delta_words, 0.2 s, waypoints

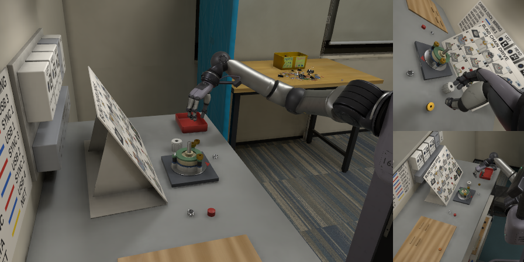R 21 434 1015, -8 99 -8, -68 -12 -72, 31, tips 13 18 105, 20 61 106, 5 61 106, -8 34 55. Base. Camera 546, 2 43 90, 100 -4 0

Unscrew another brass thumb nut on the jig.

R left 3 up 12 near 25 tipnear 1 cw 25 open 1t500500500i500501500m500501500r500500499 B500500500
